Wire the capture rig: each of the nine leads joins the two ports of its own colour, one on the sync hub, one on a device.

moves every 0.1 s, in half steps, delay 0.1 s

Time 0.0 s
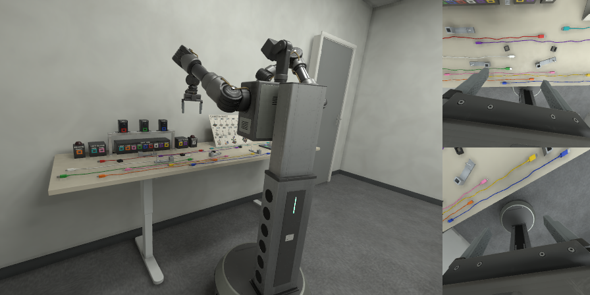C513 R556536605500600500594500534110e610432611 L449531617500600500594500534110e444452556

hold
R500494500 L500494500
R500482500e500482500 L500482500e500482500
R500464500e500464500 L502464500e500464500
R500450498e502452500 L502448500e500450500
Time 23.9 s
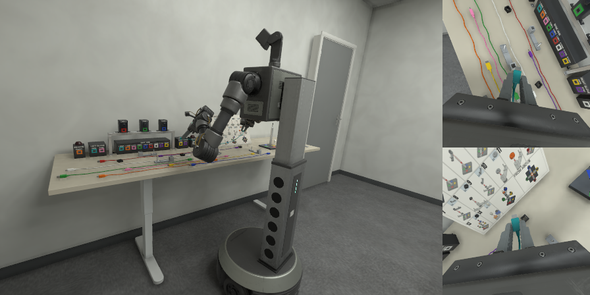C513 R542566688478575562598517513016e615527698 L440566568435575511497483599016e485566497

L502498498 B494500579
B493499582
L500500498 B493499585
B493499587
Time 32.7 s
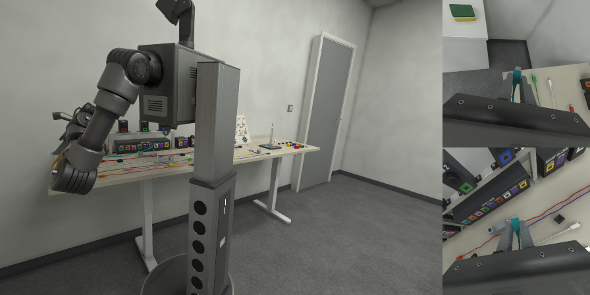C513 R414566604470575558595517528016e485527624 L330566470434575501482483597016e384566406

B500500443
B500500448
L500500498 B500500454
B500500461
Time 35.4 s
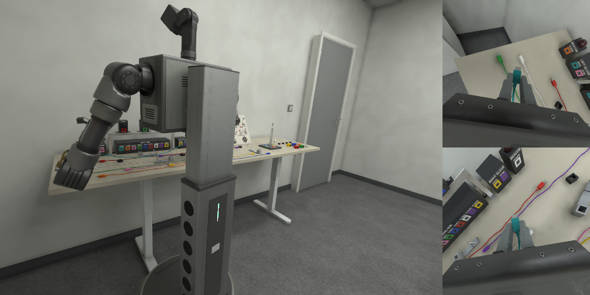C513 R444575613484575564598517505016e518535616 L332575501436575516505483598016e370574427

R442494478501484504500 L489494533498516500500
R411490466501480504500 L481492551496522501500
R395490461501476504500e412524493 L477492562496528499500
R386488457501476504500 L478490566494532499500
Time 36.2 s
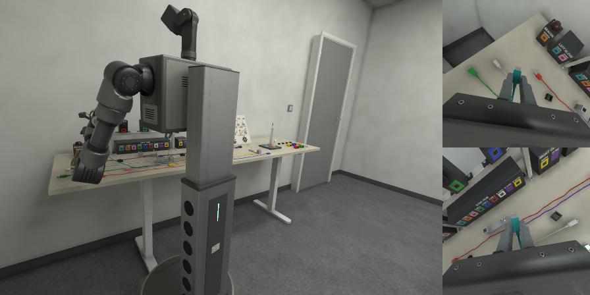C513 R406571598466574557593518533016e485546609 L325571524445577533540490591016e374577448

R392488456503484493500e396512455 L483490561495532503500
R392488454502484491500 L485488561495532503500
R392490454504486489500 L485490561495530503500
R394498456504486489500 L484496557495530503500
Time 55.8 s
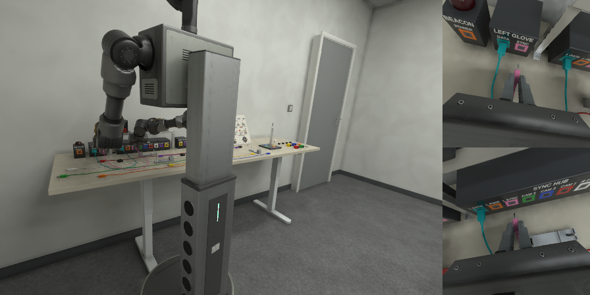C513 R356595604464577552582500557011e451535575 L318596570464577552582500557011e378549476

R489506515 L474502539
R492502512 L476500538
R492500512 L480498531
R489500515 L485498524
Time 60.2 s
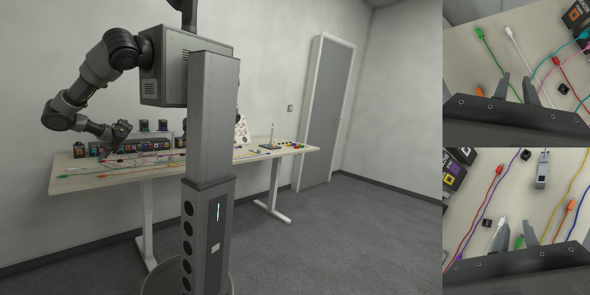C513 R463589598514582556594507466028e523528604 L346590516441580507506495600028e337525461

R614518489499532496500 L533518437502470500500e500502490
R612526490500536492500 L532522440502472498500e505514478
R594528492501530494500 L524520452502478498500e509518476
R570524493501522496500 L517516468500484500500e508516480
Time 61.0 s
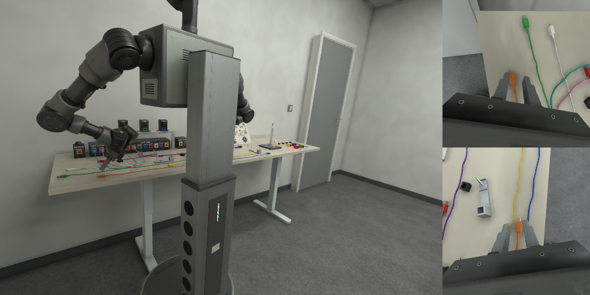C513 R494596596533581548579504439028e538524601 L354595500442581493480494598028e339527456

hold
L500500500
hold
R500500500
hold
R500498498
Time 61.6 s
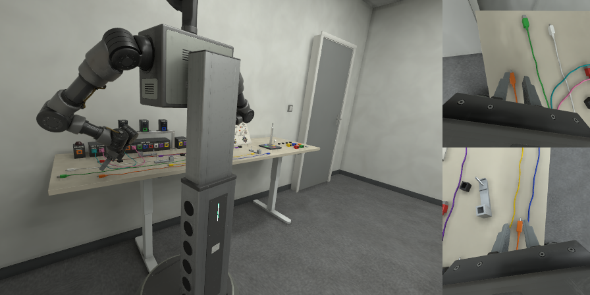C513 R493596596533581548579504439028e538525601 L354595500442581493480494598028e339527456

hold
hold
hold
R502518500501502496500 L500518498495498503500
R504534499502504491500 L497534497491496506500
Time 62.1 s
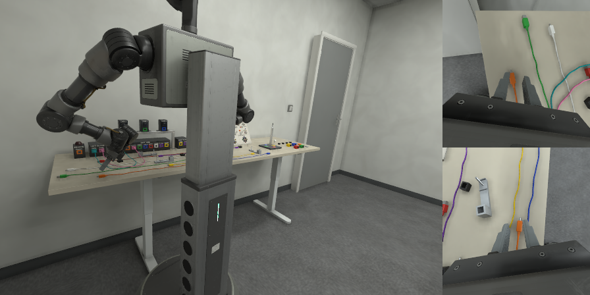C513 R493596596533581548579504439028e537525601 L354596500442581493480494598028e339528456

R504542499504504491500 L497542497489494506500
R502538500502504491500 L497538497491496504500
R500526500 L500526498
R500514498 L502514500
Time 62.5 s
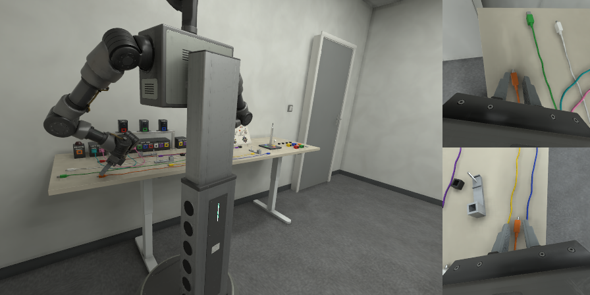C513 R494604596540578549577500437028e534531597 L354604499439578485477500597028e345534457

hold
L500502500
hold
R500502500500500500472 L500500498500500500472
hold
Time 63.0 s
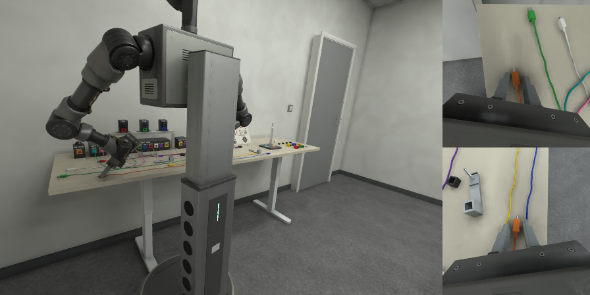C513 R494605596540578549577500437028e534531597 L354605499439578486477500597028e345534457

hold
hold
R500502500 L500500502
hold
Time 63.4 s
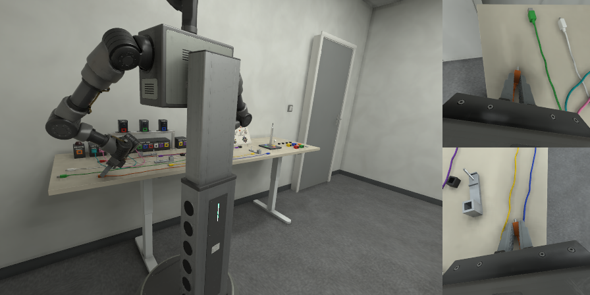C513 R494604595540577549577499437012e534531597 L354605499439578486478500597012e345534457

Le503502493
Le505510476
Le508514461
Le511518457
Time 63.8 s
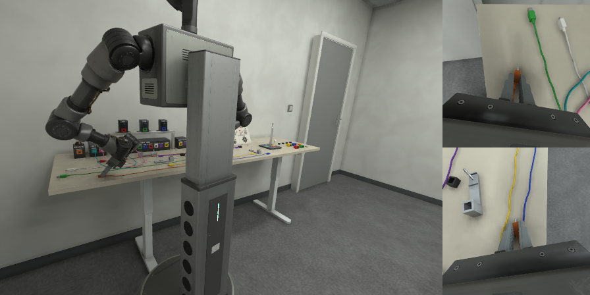C513 R494605595540577549577499437012e534531597 L354605499439578485477500597012e346536453

Le515518458
Le518518461
Le519518465
Le522518469
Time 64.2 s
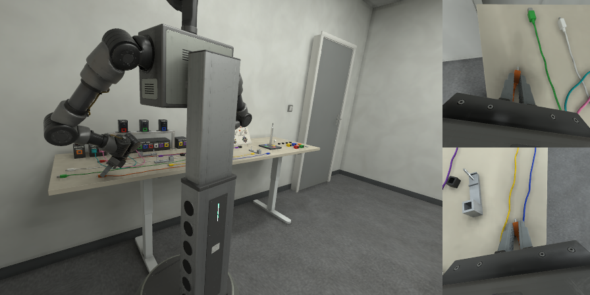C513 R494604595540577549577499437012e534531597 L354605499439578485477500597012e350539445

Le522518471
R496482501499496504500 L502480502502504500500e514510472
R491454498499490506500 L505452505504510499500e497496476
R471432498498480511500 L495432513505516497500e479482480
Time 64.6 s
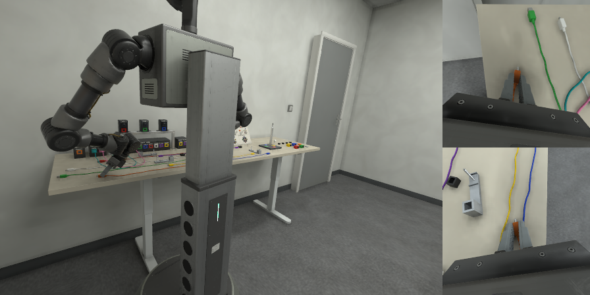C513 R493602595538578549579501438012e535528599 L354602499439578487479500598012e352541439

R446432497497470513500 L482430522505522497500e472476486
R416438498495464513500 L466436530502526500500e473478490
R393450497497462513500e452496525 L455448538498526502500
R378456496499464513500e436506518 L448456542497526505500
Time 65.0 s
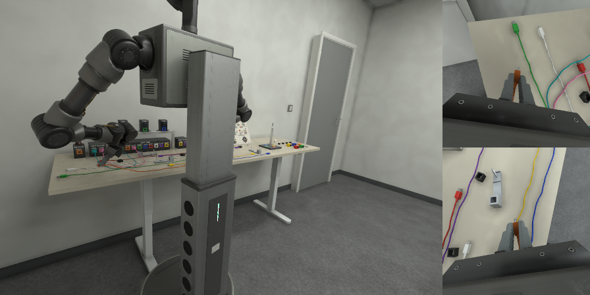C513 R481589595520582553590507456012e530524605 L350589504439579499495497600012e347537436

R376458496500464510500e431510513 L448458542497526503500
R378458496502464510500 L448456542498526502500
R380458496504464509500 L449458540498526502500
R378458494504464507500 L448458542498526502500
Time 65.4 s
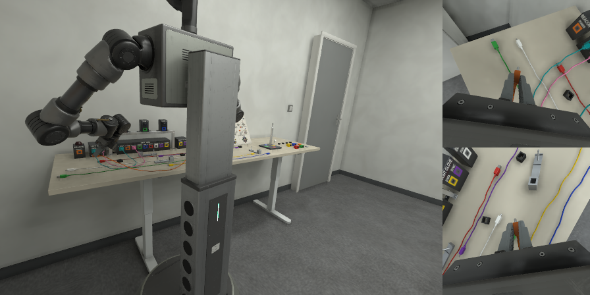C513 R456581594500582557597513480012e516526607 L339580513438578508513499599012e346535436

R378462494503466505500 L448464542500528500500
R377466492505468503500 L450468542500528500500
R377470492506470501500e410514489 L452470541500530502500
R377474488507472496500 L452474541500530502500
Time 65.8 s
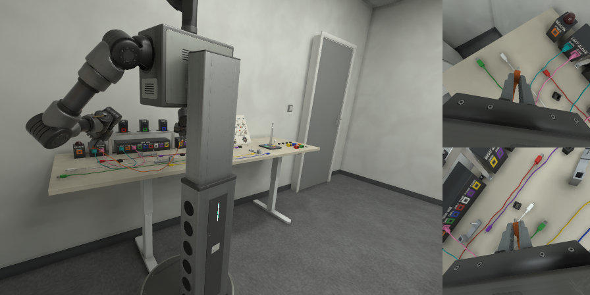C513 R431573592485581557599516503012e500530605 L329573521441578520532500595012e352541435

R379478490508476492500 L452480541500530502500
R378482486510478490500 L450482542500530502500
R382486487510478488500 L451486537500530502500
R380492485508476488500 L450492535500530502500
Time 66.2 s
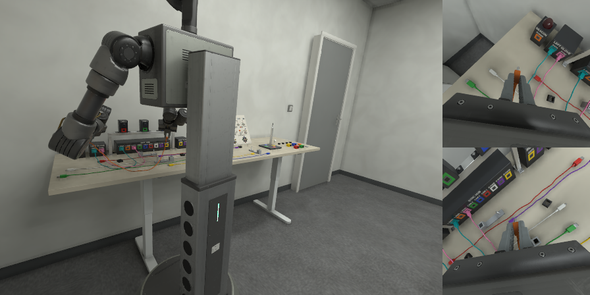C513 R407569590480578559597510521012e479533598 L319569529446578532551500586012e371553444

R378498486504476491500 L453498537500530502500
R381508489503476493500 L451508539500530500500
R382518493503474495500 L450520544500530500500
R387534500503474497500 L453536547500526500500
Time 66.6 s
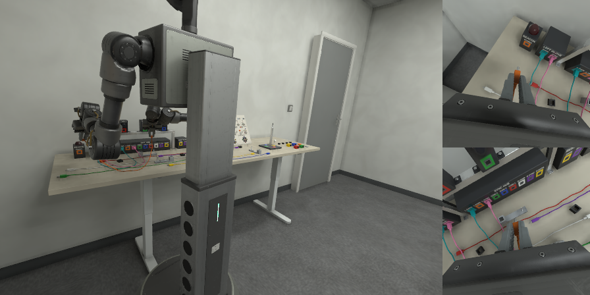C513 R382569587476578558593502537012e463536586 L308569536454578543568500573012e386555466

R391550506502476498500 L453548549500524500500
R403564513500478500500 L455562549500520500500
R412572517500482502500 L458570550500518500500
R431572519500484502500 L465568545500514500500
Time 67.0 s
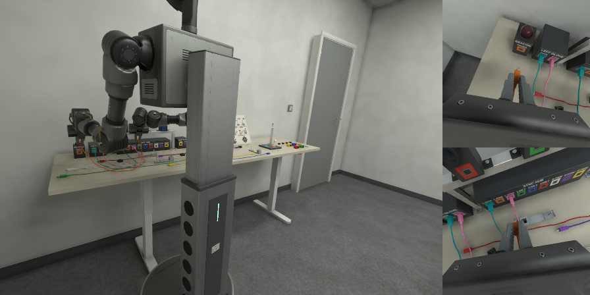C513 R361579589468578554586499551012e453537574 L299580546461578549578500562012e379551474

R449562517500488502500 L473558537500510500500
R472540512 L484536522
L496514509
R500502502498500500500 L500500502
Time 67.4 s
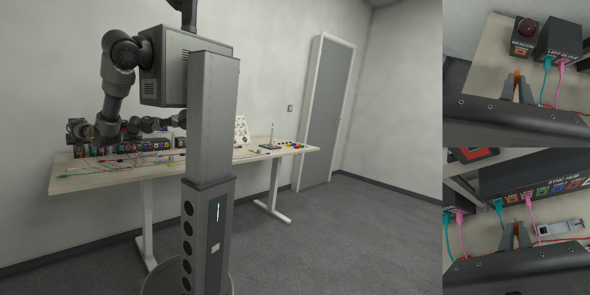C513 R351590592464577552582500557012e447536569 L293590552464578551582500557012e374548476

hold
hold
R502502500
R502504500 L500502500
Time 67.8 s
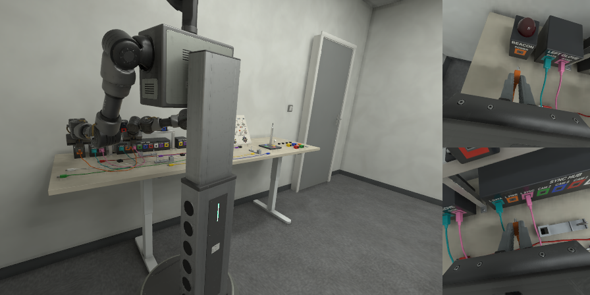C513 R351590592464578552582500557012e448536569 L294590552464578551582500557012e374548476

R502512500e500512500 L500512500e500512498
R500526500e500526500 L502526500e500528500
R500534500e500536502 L500534500e500538500
R498528500e500530502 L500528500e500532500
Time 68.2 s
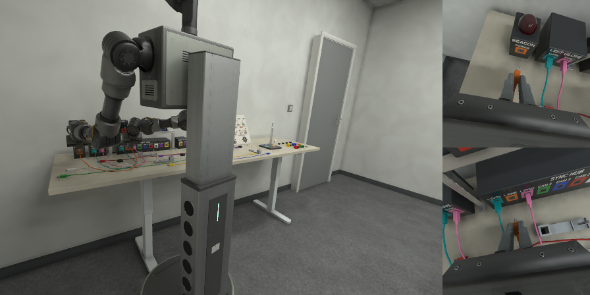C513 R352594592464578552582500557012e448540569 L294594552464578551582500557012e374552475

R500514502
hold
R502498500
hold
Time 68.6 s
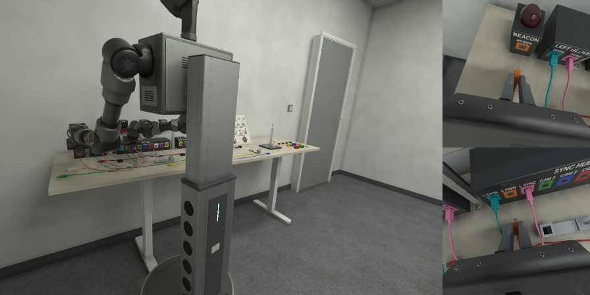C513 R351596592464578552582500557012e448542569 L294596552464578551582500557012e373554475

hold
L497502505
L485500524502502502500
L473498543
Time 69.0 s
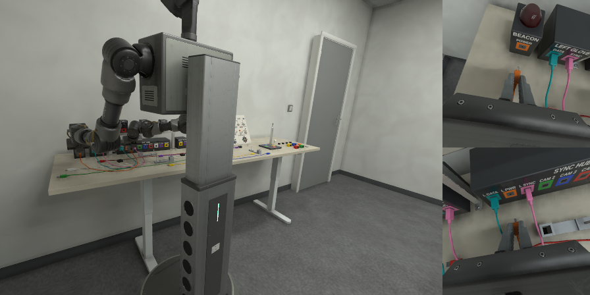C513 R351596592464578552582500557012e448542569 L293597553464578551582500557012e372553476

L468500548
R498500502 L471500545
R489500517 L477500536502500500500
R477498534502500502500 L484498528
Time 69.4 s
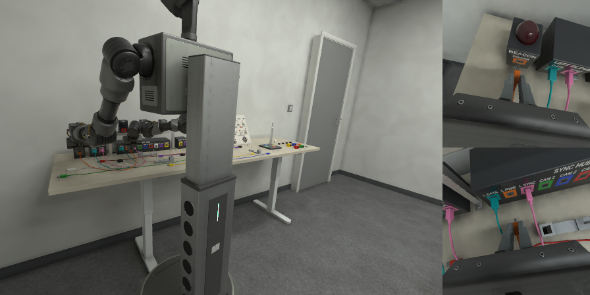C513 R351597592464578552582500557012e447542569 L287597562464577552583500556012e364545483

R469498546 L485500524
R466498548502500502500 L483500526
R471500545 L487500523
R475502536 L490500519
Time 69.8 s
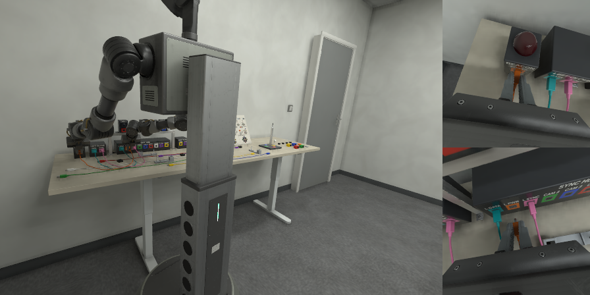C513 R345596600464577553582500557012e440536568 L285596564465578552582499557012e361541486

R480504531 L496500509503502503500
R485504524 L504500499
R491500516 L505500497
hold
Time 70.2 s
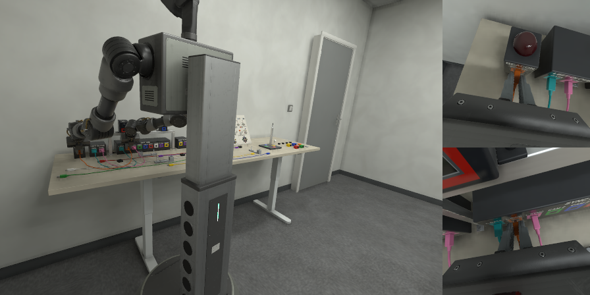C513 R342596605464577553582500557012e436532568 L285596564464577553583500556012e363544485

R497500505 L503500497500500500500
hold
hold
hold
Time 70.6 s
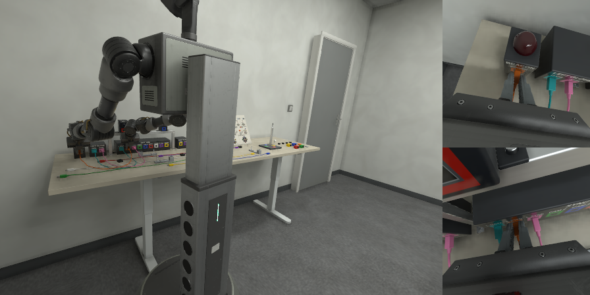C513 R342596606464577553582500557012e435531567 L285597564464577553583500556012e363544485

R500500502502500502500
R503500497505498503500
hold
hold
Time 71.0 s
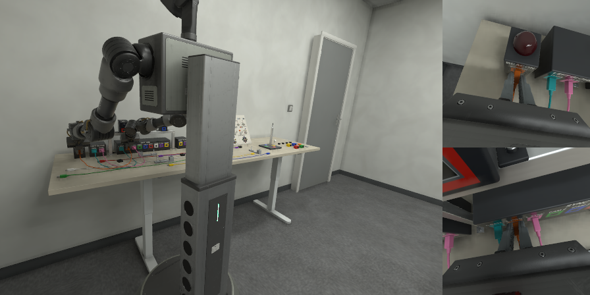C513 R342596606463575554582500557012e437533568 L285597564464577553583500556012e363544484

hold
R501500496498500500514 L503500497500500498514
hold
hold
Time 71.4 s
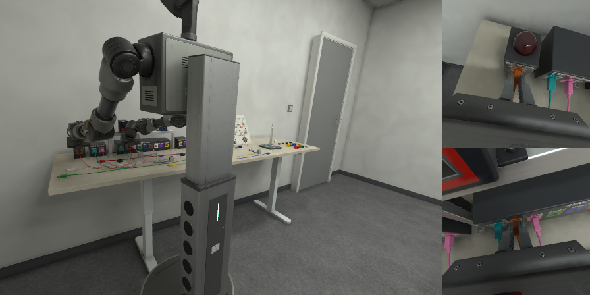C513 R342596605462576554582500557023e437533567 L285597564464577553583500556012e363544484

hold
R502500500 L502498498
hold
R509490496500502500500 L507490494
